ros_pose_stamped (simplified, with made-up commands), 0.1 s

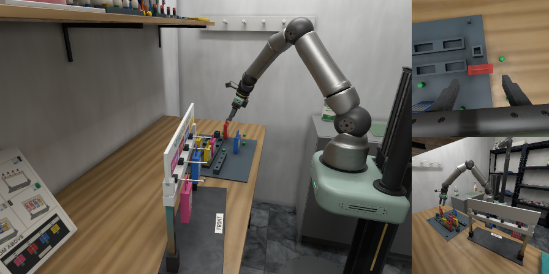R 524 -348 136, 36 -1 -93, -3 -100 0, 72. Base. Camera 306 994 573, 24 -89 -38, -96 -26 1
pose: {position: {x: 0.5236, y: -0.3479, z: 0.1356}, orientation: {x: 0.982, y: -0.016, z: 0.186, w: 0.004}}
gripper: {position: 0.0716}
base: {forward: 0.0000, left: 0.0000, turn_left: 0.000}

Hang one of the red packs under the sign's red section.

pose: {position: {x: 0.5289, y: -0.3487, z: 0.1234}, orientation: {x: 0.982, y: -0.016, z: 0.186, w: 0.004}}
base: {forward: 0.0000, left: 0.0001, turn_left: 0.000}
